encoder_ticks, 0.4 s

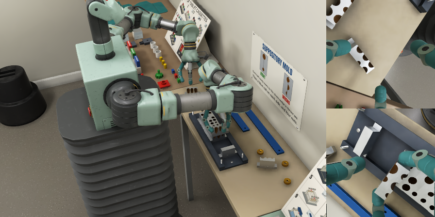R joints 84 8 -102 101 -144 130 137, 417 -64 105, 0 -43 -90, -1 90 -43, 53, tips 0 -30 144, 34 15 146, -34 15 146. L joints 76 65 -92 97 -97 86 -111, 426 324 99, -15 -39 -91, -34 -84 42, 85, tips 0 50 147, 44 -25 146, -44 -25 146. Torso joints 455. Base. Camera -49 -1193 1164, 16 78 -61, 96 -28 -10
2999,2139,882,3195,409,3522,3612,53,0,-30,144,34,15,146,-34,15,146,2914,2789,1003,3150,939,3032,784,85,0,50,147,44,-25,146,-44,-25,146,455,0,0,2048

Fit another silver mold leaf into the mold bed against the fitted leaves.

3000,2140,882,3196,409,3522,3611,38,0,-30,144,22,12,143,-22,12,143,2915,2789,1002,3146,939,3038,775,85,0,50,147,44,-25,146,-44,-25,146,455,0,0,2048
